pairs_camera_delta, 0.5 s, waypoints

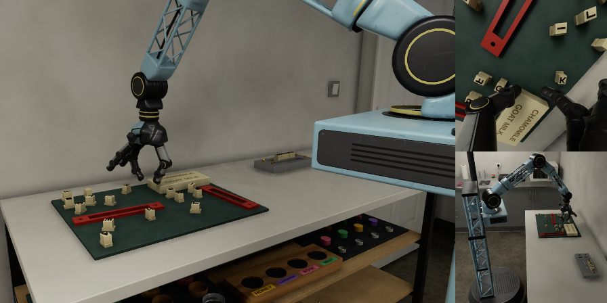R -248 75 1146, -6 97 23, -92 -15 37, 37, tips 0 -31 176, 30 124 157, 0 29 178, -30 125 157. Base. Camera 395, 2 -98 -21

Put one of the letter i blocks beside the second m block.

position x=-95 y=+24 z=-86 rotation rx=+0.2 ry=-6.0 rz=-1.4 grip=+1 thumb thumb_x=+0 thumb_y=+0 thumb_z=+0 index index_x=+0 index_y=+0 index_z=+0 middle middle_x=+0 middle_y=+1 middle_z=+0 ring ring_x=+0 ring_y=+0 ring_z=+0 | base forward=+0 left=+0 turn_left=+0.0
